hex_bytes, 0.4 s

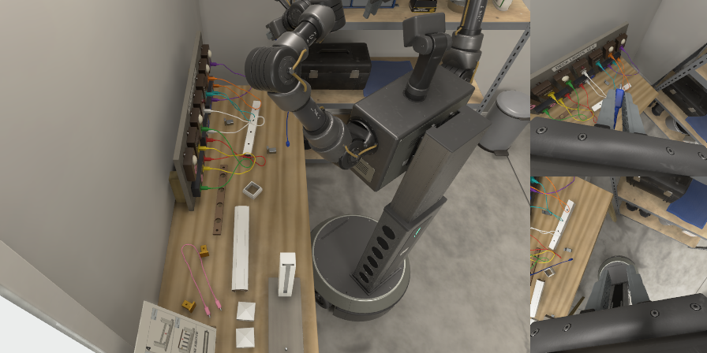R 363 752 1245, -13 98 17, 80 0 60, 26. L 22 716 1067, -42 71 56, 80 0 60, 12. Base. Camera 2101, 0 81 59, 100 0 0

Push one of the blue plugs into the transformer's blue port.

8067F1804800800800C427FF7EA800800800800FF28008007AA
